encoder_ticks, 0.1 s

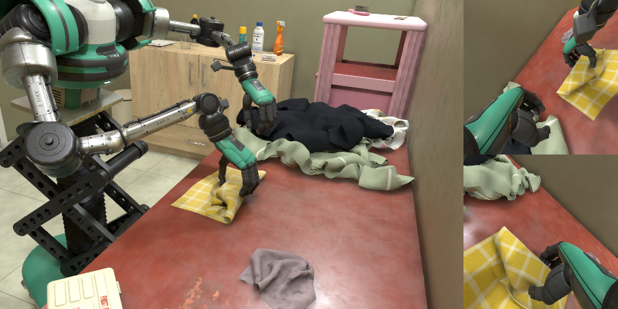R joints 44 33 -42 105 27 -83 43, 545 -132 775, -11 1 -99, 99 1 -11, 46, tips 16 14 125, 21 76 125, 4 74 125, -13 71 122, -28 72 110. L joints 88 49 -86 110 60 -57 36, 536 86 855, -1 0 -100, -86 52 1, 30, tips 15 -25 124, 21 -69 125, 4 -69 125, -13 -70 122, -27 -72 109. Torso joints 197. Base. Camera 742 -926 1234, -24 88 -42, 96 28 5
2549,2423,1566,3237,2351,1101,2540,46,16,14,125,21,76,125,4,74,125,-13,71,122,-28,72,110,3051,2610,1073,3304,2732,1399,2462,30,15,-25,124,21,-69,125,4,-69,125,-13,-70,122,-27,-72,109,197,0,0,2048

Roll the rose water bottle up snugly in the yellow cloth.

2509,2451,1555,3299,2267,1150,2580,31,16,32,122,21,67,124,4,71,125,-13,69,122,-28,72,110,3051,2610,1073,3305,2732,1399,2462,29,15,-25,124,21,-70,125,4,-69,125,-13,-70,122,-27,-72,109,197,0,0,2048
